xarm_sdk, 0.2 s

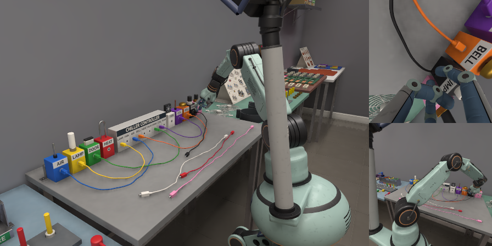R 546 -394 876, 47 1 -88, 88 3 47, 28, tips 0 28 102, 15 10 146, -17 10 147. Base. Camera -253 933 1354, 53 -77 -34, -82 -57 1
arm.set_servo_cartesian([545.5, -394.1, 876.1, 151.7, 0.2, 91.7])
arm.set_gripper_position(166)
arm.move_thumb(0.0, 28.2, 102.4)
arm.move_index(15.5, 9.6, 146.0)
arm.move_middle(-16.6, 9.8, 146.6)
base.move(0.0, 0.0, 0.0)

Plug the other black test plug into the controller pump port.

arm.set_servo_cartesian([525.4, -366.6, 899.0, 152.2, 0.1, 99.7])
arm.move_thumb(0.0, 28.2, 101.9)
arm.move_index(15.8, 9.5, 147.1)
arm.move_middle(-16.6, 9.6, 146.5)
